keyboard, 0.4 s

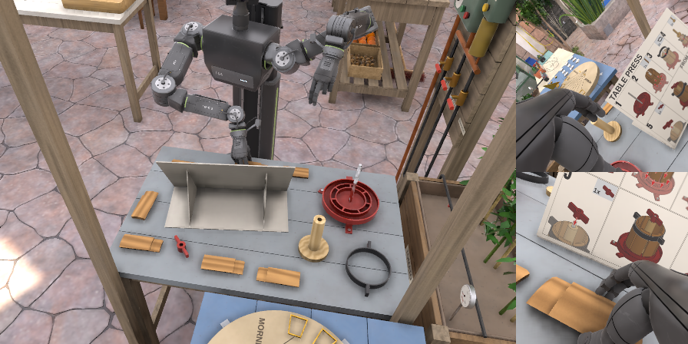R -2 1054 1133, 32 95 -5, -16 0 -99, 45, tips 13 9 105, 20 67 105, 5 66 105, -8 34 49, -18 34 44. L 206 674 1057, -2 100 2, 41 -1 91, 75, tips 13 5 104, 20 -81 106, 5 -84 105, -8 -34 55, -18 -32 50. Base. Camera 1837, 2 69 72, 100 -3 0

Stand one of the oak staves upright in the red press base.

R> a3 r64 s7 k7 e3 l6 x15 ring 0 1 -2 L> a26 f10 w5 i6 q12 j7 x36 thumb 0 -13 0 index 0 12 0 middle 0 14 0
